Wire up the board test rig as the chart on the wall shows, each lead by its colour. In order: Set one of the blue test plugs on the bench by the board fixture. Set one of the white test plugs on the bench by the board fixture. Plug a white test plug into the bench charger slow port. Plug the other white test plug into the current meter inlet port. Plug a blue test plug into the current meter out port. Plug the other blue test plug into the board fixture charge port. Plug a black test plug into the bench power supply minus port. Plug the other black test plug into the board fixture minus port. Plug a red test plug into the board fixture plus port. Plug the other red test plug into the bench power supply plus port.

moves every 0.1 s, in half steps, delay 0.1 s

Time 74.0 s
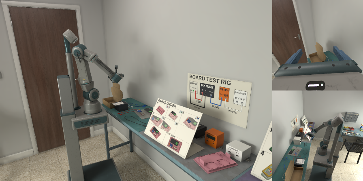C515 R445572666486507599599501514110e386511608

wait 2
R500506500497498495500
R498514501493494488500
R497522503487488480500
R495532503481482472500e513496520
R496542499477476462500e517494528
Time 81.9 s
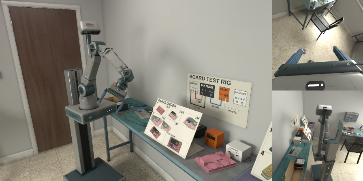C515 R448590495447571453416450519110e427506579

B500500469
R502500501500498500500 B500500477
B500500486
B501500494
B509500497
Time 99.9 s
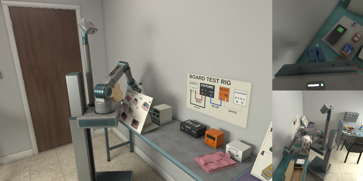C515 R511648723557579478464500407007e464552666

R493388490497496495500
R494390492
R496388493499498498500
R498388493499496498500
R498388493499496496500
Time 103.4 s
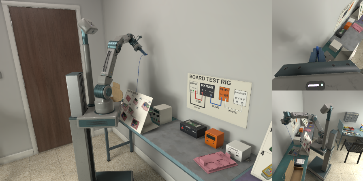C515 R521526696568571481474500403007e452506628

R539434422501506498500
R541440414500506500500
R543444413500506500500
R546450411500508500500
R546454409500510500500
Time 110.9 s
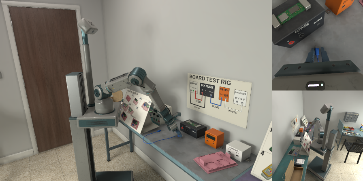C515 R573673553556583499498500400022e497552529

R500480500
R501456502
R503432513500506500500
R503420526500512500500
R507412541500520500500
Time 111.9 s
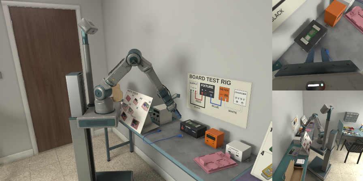C515 R575642566555582486475500403022e493523556

R476444576500528500500
R468452584499528502500
R462460591499526502500
R459462594499526502500
R457466594500526500500
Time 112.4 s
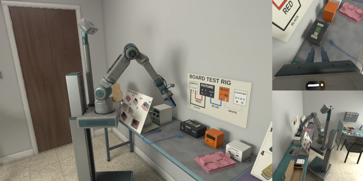C515 R568626589550582472450500413022e488514574

R456466596500526500516
R454472595501524502500
R452478595501524502500e504502545
R449486594501522502500e508508544
R446492595501520502500
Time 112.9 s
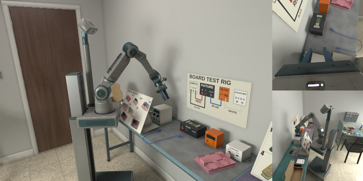C515 R556619613542582462432500426038e486512587

R444498594503520503500
R442504596503518503500
R442508596503518505500
R440510595505518505500
R438512593505518504500
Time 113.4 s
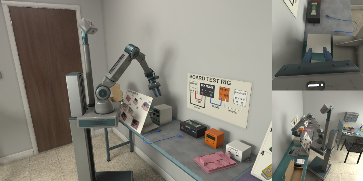C515 R542619638533584458421500439038e489515601

R438512593505516504500
R438512593503516503500e513532558
R440512595503518503500
R440512595505518504500
R440512593505518504500
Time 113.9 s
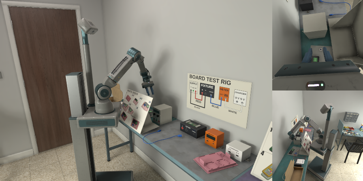C515 R527622663525587456412501452038e491523616

R437518590505516504500
R436526588505514504500
R435536583507514504500
R435544577507514504500
R433548575507512504500
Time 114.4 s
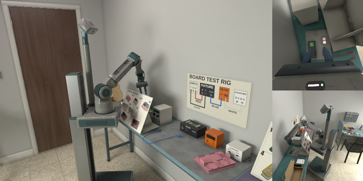C515 R511629686516589458406500465038e490532633

R433548577508512502500e490550557
R432548579508512502500
R432548579508512502500
R433548577508512502500
R431548576510512503500
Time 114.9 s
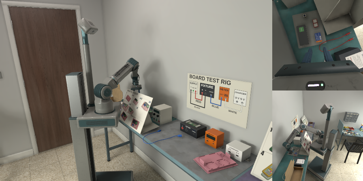C515 R493641706510592462403500475038e486545648

R434548573508510502500
R441548569508510502500
R456552552506508502500
R472554534504506501500
R487558515
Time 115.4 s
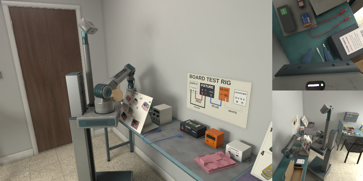C515 R479654723505594467401500483038e478560662

R494560507e501544511
R498554499502500501500
R500540500
R502522501
R500508500
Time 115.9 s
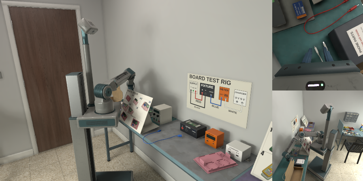C515 R478667724505594468401500484038e477570665

hold
R498498499
hold
hold
hold
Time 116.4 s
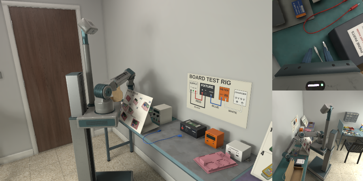C515 R478667725505595468401500484038e477570666

R502512501500502500485
R503524503
R503530505500502500500
R501524504
R500522500
R502518501
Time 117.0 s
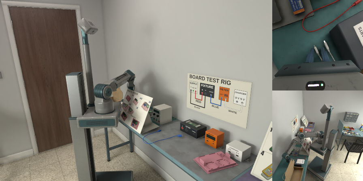C515 R478673725504594468401500485023e476575667

R499516498500500500477
R497514497
hold
hold
hold
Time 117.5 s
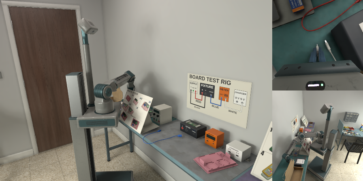C515 R479675725505595468401500486007e476576667

hold
R498484499
R502462501
R512436503498500499500
R518420501496496499500
R526408495494492498500
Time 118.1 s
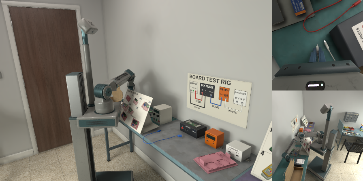C515 R479668726505594467401500485007e476572667

R533400493492490498500
R536398489490488499500
R536398491488488499500e496468491
R532398488488486497500e496466491
R529396485489486495500e493462490
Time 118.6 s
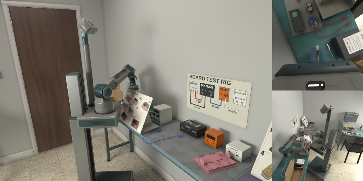C515 R487643724509592461403500477007e476561664

R523394484491486495500
R519396483490486497500
R516396480490486497500
R512396479491486495500
R510394478491486495500
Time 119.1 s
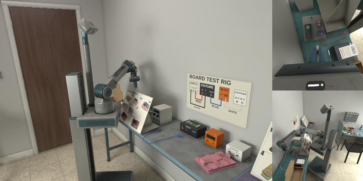C515 R493616720517588455406500465007e474549660

R510394478491486495500
R512396479491486495500
R512398480491486495500e467458491
R511408482491488495500e462462494
R508422486493490496500e466470497
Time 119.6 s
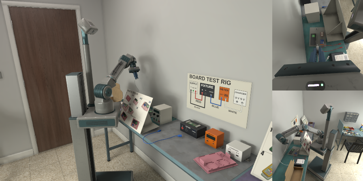C515 R496592715525584452411500455007e468538656

R508442488494492498500e474480497
R505460491496494499500e482488497
R502478494
hold
hold
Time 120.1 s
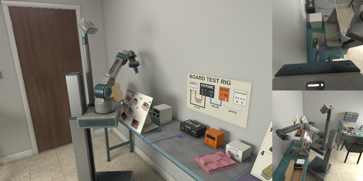C515 R497575712530581450414500448007e462532655

hold
R502500499
hold
hold
hold
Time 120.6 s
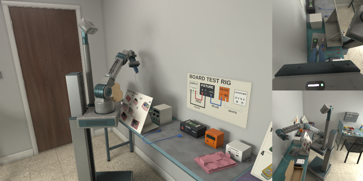C515 R498575712530581450414500448007e463532655

hold
hold
hold
hold
hold
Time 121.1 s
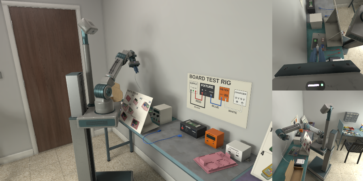C515 R498575712530581450414500448007e463532655

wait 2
R502490499499494498500
R503478497497488495500
R504466495497490497500
R504458495
R506454493500498500500e474490503
R507452491499496498500e460484503
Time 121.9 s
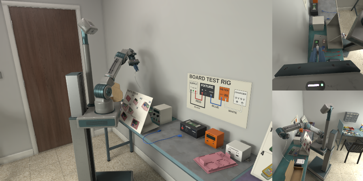C515 R498569711535579450417500444007e461531655

R507442490497486495500e462476495
R514436487494474492500
R522430481491468489500
R526422474489464487500
R531414469489464488500
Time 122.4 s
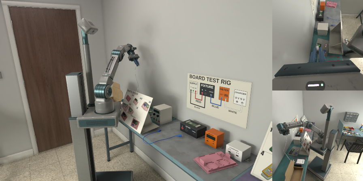C515 R502554708546575453427501431007e453524652

R535410466491468489500
R538410463493474490500
R537410458493478490500
R539414451494484492500
R542418445496490493500
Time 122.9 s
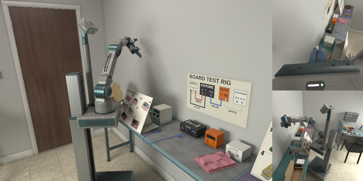C515 R509534700562567461446500416007e450512639

R547426438498494493500
R549430431497496495500
R550436425497498495500
R551440421
R552444419499502496500
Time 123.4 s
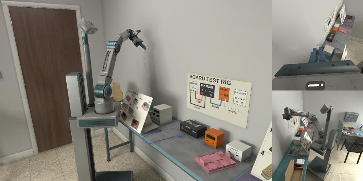C515 R522512682569562463453500412007e451505627

R553448415499506496500
R554456411497508495500
R555464408499508498500
R554470403499508498500
R553476401499510498500
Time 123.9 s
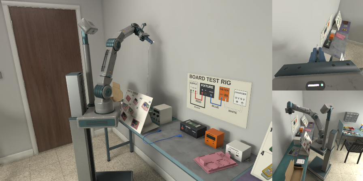C515 R536500660569560459449500414007e452501617

R553480401499510498500
R553484401499510498500
R554488399499510498500
R554492399501512498500
R552496398500512500500
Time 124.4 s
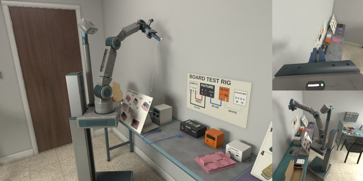C515 R549496634566558452441500419007e453498607

R550504398498512499500
R548510395499510498500
R546516397499510498500
R546520397501510498500
R546522397500510500500
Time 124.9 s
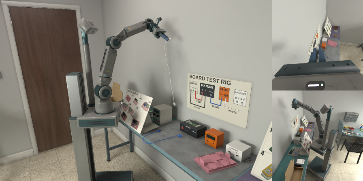C515 R562497607561557445433500425007e455497600

R544522396500508500500
R542524395500508500500
R541528397500508500500
R541532397500506500500
R541534397498506499500
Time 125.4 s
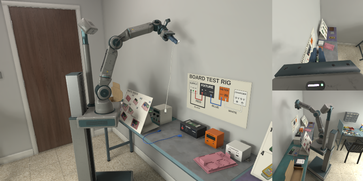C515 R572504580556558441428500431007e459498595

R538532396499506498500
R538534396501506498500
R538536396500506500500
R540536397500506500500
R540536397
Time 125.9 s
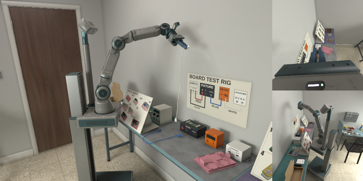C515 R582513553553558438424500435007e466500590

R538536396501502498500
R537538398
R537542406
R536548417
R531556426
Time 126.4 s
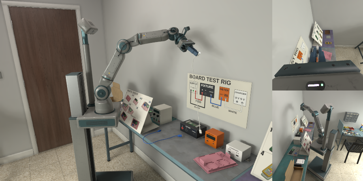C515 R592523527552558437423500437007e477506581

R529562433
R527564441500500500500
R526562445
R522556452501498502500
R518548457503496503500
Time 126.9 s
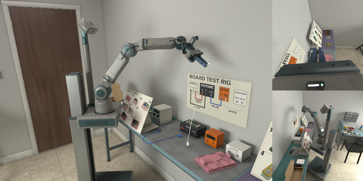C515 R599538510552558437423500437007e486512574

R516544467503496503500
R513544477504496501500
R511544484503498503500
R507544490
R505540495
